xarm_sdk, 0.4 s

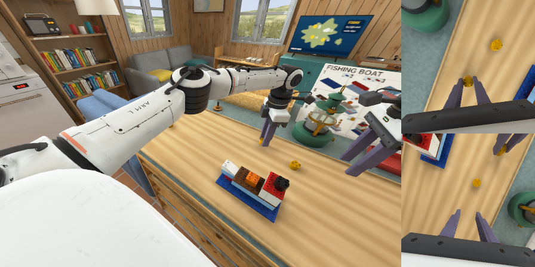R 586 -159 110, 0 0 -100, 98 19 0, 46. L 625 76 42, 3 -4 -100, -87 -49 0, 30. Base. Camera 138 50 432, 61 45 -65, 59 -80 0
right.set_servo_cartesian([586.3, -159.5, 109.8, 179.8, 0.0, 100.7])
right.set_gripper_position(307)
left.set_servo_cartesian([624.8, 76.2, 42.3, -179.9, -3.0, -60.4])
left.set_gripper_position(201)
base.move(0.0, 0.0, 0.0)

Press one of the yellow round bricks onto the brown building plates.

right.set_servo_cartesian([586.1, -159.1, 109.9, 179.8, 0.0, 100.7])
left.set_servo_cartesian([549.9, 80.7, 83.1, -180.1, -2.8, -71.5])
left.set_gripper_position(103)
